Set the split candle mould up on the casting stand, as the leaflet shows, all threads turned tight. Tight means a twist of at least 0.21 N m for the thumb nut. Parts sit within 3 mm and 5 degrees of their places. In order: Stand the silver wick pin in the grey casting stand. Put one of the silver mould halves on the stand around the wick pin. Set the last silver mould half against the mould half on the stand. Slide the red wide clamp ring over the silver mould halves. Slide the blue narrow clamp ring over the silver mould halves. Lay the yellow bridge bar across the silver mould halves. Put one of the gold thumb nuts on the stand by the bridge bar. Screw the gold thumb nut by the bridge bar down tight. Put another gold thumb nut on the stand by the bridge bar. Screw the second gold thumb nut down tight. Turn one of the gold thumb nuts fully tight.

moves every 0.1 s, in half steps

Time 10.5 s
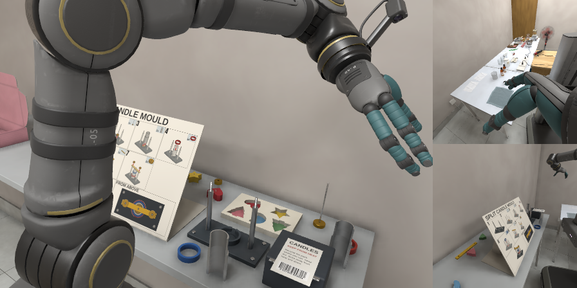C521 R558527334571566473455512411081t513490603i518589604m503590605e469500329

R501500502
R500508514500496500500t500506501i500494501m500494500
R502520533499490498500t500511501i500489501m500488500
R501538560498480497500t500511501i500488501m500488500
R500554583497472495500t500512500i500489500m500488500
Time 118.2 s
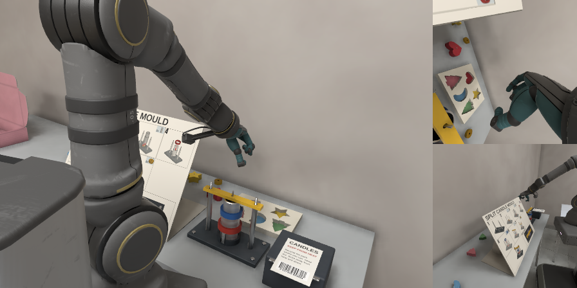C521 R526576428548588495533487593026t513513590i513566592m505537562e470500342

R591484590523440501500
R596494569520436503500
R598510538513432505500e599524543
R593532500504430509500
R587556460495430513500
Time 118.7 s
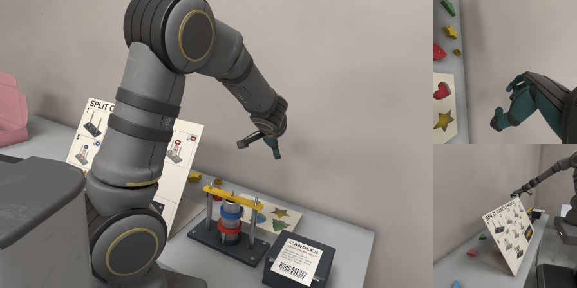C521 R546577443539588527488476596026t513513590i513566592m505537562e489503352

R579580422485434520500
R573602392475442527500
R562616377466456532500
R553618384460470531500
R544608403460484526500
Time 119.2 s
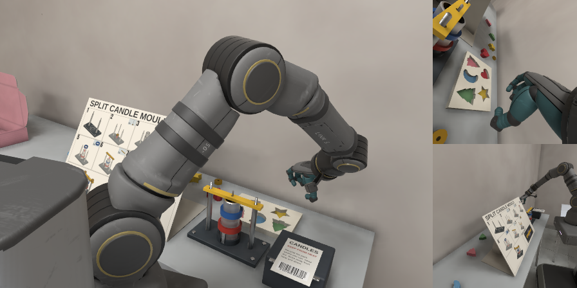C521 R560598421511597521455486588026t513513590i513566592m505537562e511516356

R534590427462494519500
R525568448470498514500
R514542468479500508500
R507522483
hold
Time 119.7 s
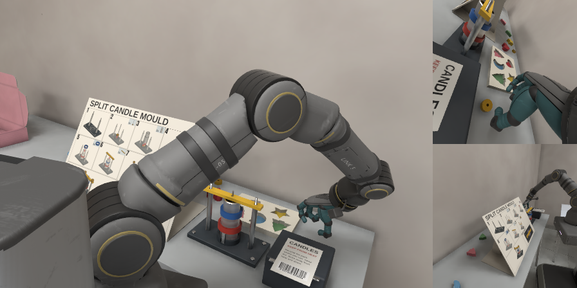C521 R565612409500600501453499588026t513513590i513566592m505537562e519525360

hold
hold
R500514503
R498532501
R498550501497500500500
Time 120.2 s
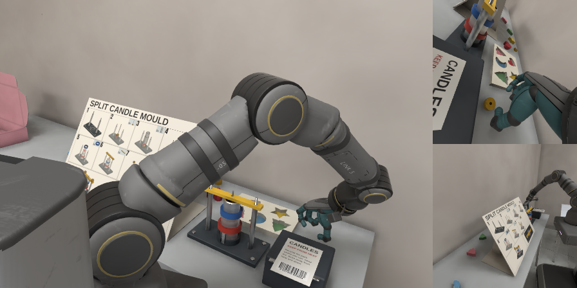C521 R565616409500600500453500588026t513513590i513566592m505537562e520526360

R498556501
R501552502
R500544500
R500534500
R500526500
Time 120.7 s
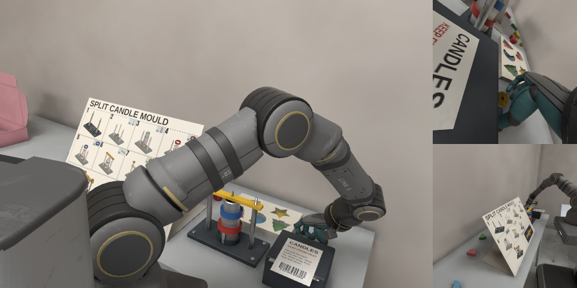C521 R565626409500600499453501588026t513513590i513566592m505537562e523532361

R498516501
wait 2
R500500500
hold
Rt500503500i500497500
Rt501505500i501495500
Ri501495500
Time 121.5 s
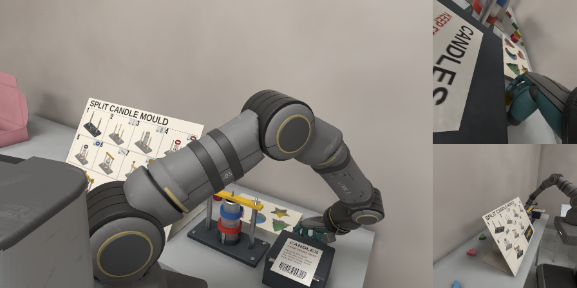C521 R565627409500600499453501588022t513515590i513563592m505537562e524533362

Ri501495500
Rt500501500i500495500
Rt500501500i500495500
Rt500503500i500495500
Rt501504500i501495500
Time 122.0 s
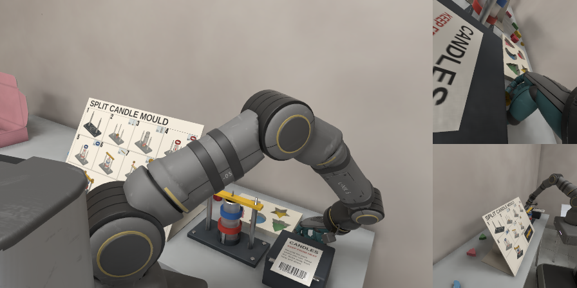C521 R565627409500600499453501588015t514519591i514556592m505537562e524533362

Rt500501500i500498499
Rt500504498i501495497m500500499
Rt500507497i501492496m500500497
Rt500509497i501491496
Rt501509497i502490496m500500497
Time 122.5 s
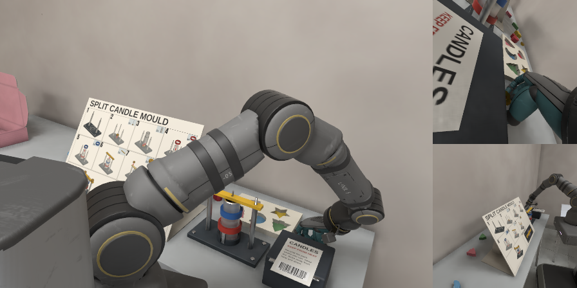C521 R565627409500600499453501588013t514521590i514555591m505537560e524533362

Rm500500497
hold
Rt500508497m500500497
hold
hold
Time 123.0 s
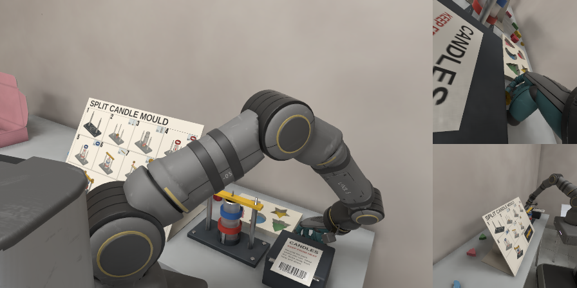C521 R565627409500600499453501588012t514521591i515555592m505537556e524533362

R500492500m500500498
R500482500500502500500
R500468500
R500456503500506500500m500501499
R499444506500518500500
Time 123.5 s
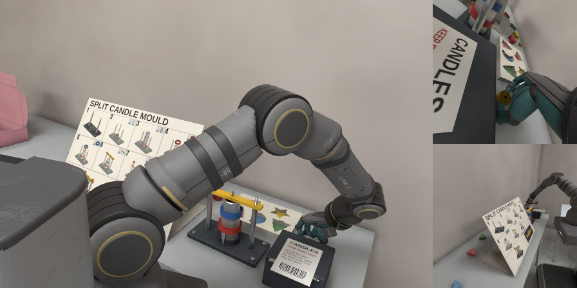C521 R565623409500600499454501589012t514522591i515555592m505537554e522530361

R497434510500530500500
R492428513500540500500
R487426516500544500500
R478426518500546500500
R473426517500546500500
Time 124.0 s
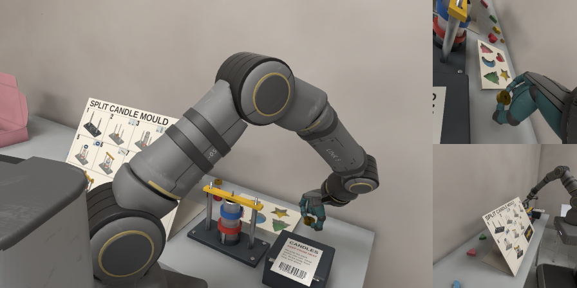C521 R563608412500600499481501598013t514522591i515555592m505538553e512518359

R465430513500546500500
R460432509500546500500
R453438504501546502500
R448440500500546500500
R444446493500546500500
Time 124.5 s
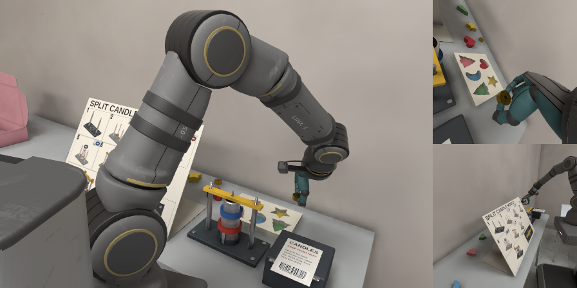C521 R554594413500600499515501599013t514522591i515555592m505538553e496506354

R439448490500546500500
R436454486500546500500
R434458483500546500500
R433466479498546501500
R432474477500546503500
